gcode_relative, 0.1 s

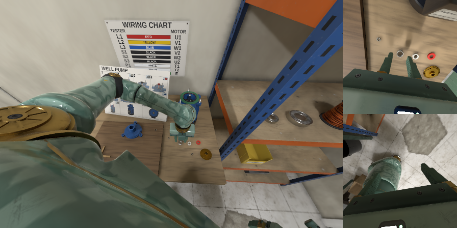R 258 -288 -13, 0 -1 -100, -12 -99 1, 110. L 377 172 45, 0 0 -100, 53 -85 0, 37. Base. Head 36 50. Camera 120 45 593, 52 38 -77, 59 -81 0

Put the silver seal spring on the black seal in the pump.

T2 G91 G1 X0.8 Y0.6 Z-5.0
